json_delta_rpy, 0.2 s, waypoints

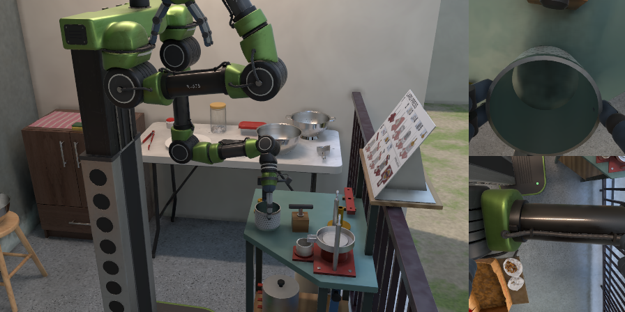R 237 -244 1569, 0 0 -100, 100 0 0, 126, tips 0 -75 146, 12 74 147, -12 74 147. L 428 112 889, -1 0 -100, 20 -98 0, 89, tips 0 52 145, 12 -54 147, -12 -55 147. Base. Camera 607 -1381 1762, -18 90 -40, 98 20 -1

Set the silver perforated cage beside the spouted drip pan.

{"right": {"position": {"x": 0.1, "y": -0.3, "z": -0.1}, "rotation": {"roll": -0.1, "pitch": 0.0, "yaw": 0.0}}, "left": {"position": {"x": 23.2, "y": -35.8, "z": 40.7}, "rotation": {"roll": 0.0, "pitch": 0.1, "yaw": 3.1}, "grip": 0.59, "thumb": {"thumb_x": 0.0, "thumb_y": -24.0, "thumb_z": -1.9}, "index": {"index_x": 0.0, "index_y": 21.0, "index_z": 0.0}, "middle": {"middle_x": 0.0, "middle_y": 21.0, "middle_z": 0.0}}, "base": {"forward": 0.0, "left": 0.1, "turn_left": 0.0}}
